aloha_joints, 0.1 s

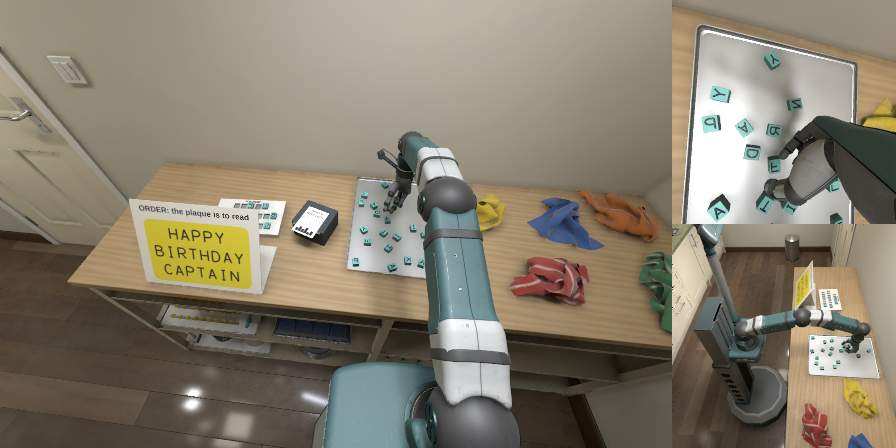R joints -3 66 47 77 46, 673 71 56, -57 40 -72, 48 -55 -68, 20, tips 15 22 124, 16 72 125, 6 43 74. Torso joints 620. Base. Camera 16 182 747, 63 7 -77, 12 -99 0
[-0.058, 1.152, 0.814, 1.339, 0.799, 0.21, 0.015, 0.022, 0.124, 0.016, 0.072, 0.125, 0.006, 0.043, 0.074, 0.620, 0.000, 0.000, 0.000]

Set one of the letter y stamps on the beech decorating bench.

[-0.069, 1.188, 0.723, 1.180, 0.404, 0.21, 0.015, 0.023, 0.124, 0.015, 0.071, 0.125, 0.006, 0.043, 0.074, 0.620, 0.000, 0.000, 0.000]
